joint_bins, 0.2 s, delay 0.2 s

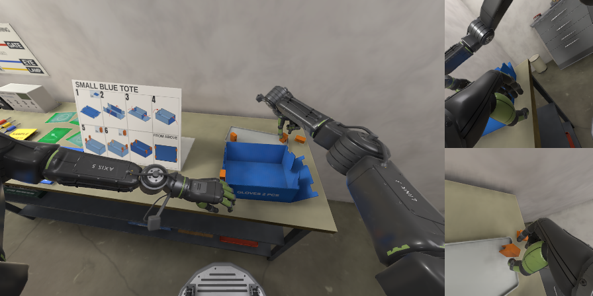R joints 79 19 -76 48 37 -96 78, 648 -290 52, -18 -10 -98, 54 -84 -1, 26, tips 15 18 124, 15 75 126, 6 44 75, -10 41 66, -21 39 59. L joints 94 45 -124 126 -31 7 101, 305 0 43, -2 -42 -91, 1 91 -42, 31, tips 15 -24 124, 21 -69 125, 4 -70 125, -13 -70 121, -28 -72 109. Torso joints 371. Base. Head 0 46. Camera 104 0 520, 69 0 -72, 0 -100 0

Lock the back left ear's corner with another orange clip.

128 128 128 128 128 128 128 42 128 130 128 128 125 128 128 128 128 128 128 128 128 128 128 128 128 128 128 128 128 128 81 128 128 128 128 128 128 128 128 128 128 128 128 128 128 128 128 128 128 128 128 128
